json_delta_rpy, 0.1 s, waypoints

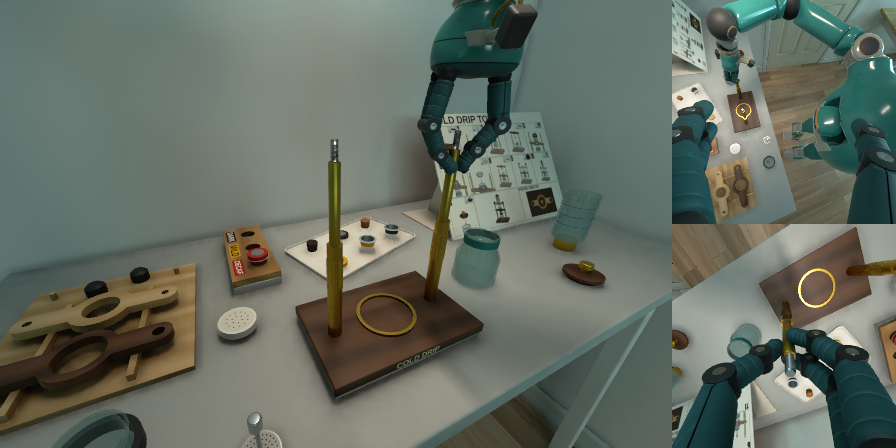R 504 -207 990, 0 0 -100, 15 99 0, 0, tips 0 -8 146, 12 10 147, -12 4 145. L 380 84 1381, -16 -67 -72, -98 5 17, 126, tips 0 75 145, 12 -74 147, -12 -74 147. Base. Head -9 24. Camera 199 -14 1052, 90 -14 -41, -15 -99 0

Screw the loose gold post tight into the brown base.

{"right": {"position": {"x": -1.0, "y": 2.8, "z": 0.2}, "rotation": {"roll": 0.0, "pitch": 0.0, "yaw": -27.0}, "thumb": {"thumb_x": 0.0, "thumb_y": 9.1, "thumb_z": -4.1}, "index": {"index_x": 0.0, "index_y": -6.5, "index_z": -2.7}, "middle": {"middle_x": 0.0, "middle_y": -1.6, "middle_z": -0.8}}, "left": {"position": {"x": -0.5, "y": 1.2, "z": 0.2}, "rotation": {"roll": -0.3, "pitch": -0.1, "yaw": -0.4}}, "base": {"forward": -0.2, "left": 0.2, "turn_left": 0.0}, "head": {"pan": -0.3, "tilt": 0.0}}
